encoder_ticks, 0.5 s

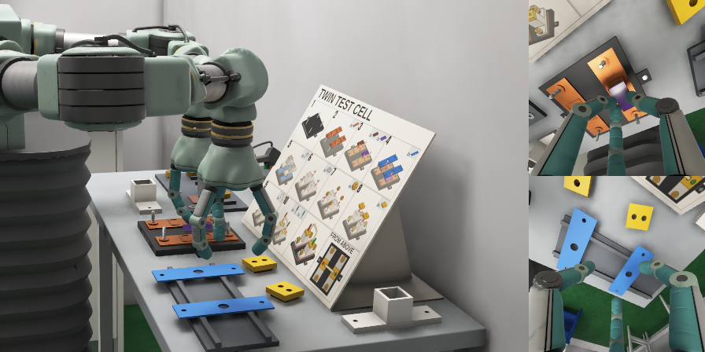R joints 120 74 -121 124 -116 102 -74, 368 -381 99, -1 0 -100, 0 -100 0, 72, tips 0 -44 147, 38 22 146, -38 22 146. L joints 88 -3 -93 96 -125 106 -25, 389 -115 51, -2 0 -100, 0 -100 0, 10, tips 0 23 147, 6 -5 146, -6 -5 146. Torso joints 341. Base. Camera 10 -1537 535, 32 91 -27, 95 -32 4
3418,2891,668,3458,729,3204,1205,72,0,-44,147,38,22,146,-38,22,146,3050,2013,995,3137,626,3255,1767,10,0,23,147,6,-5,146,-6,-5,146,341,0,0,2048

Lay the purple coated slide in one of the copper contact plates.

3419,2891,668,3458,730,3205,1204,72,0,-43,147,39,22,146,-38,22,146,3024,2015,997,3125,612,3262,1755,0,0,14,144,0,1,142,-1,-1,142,340,0,0,2048
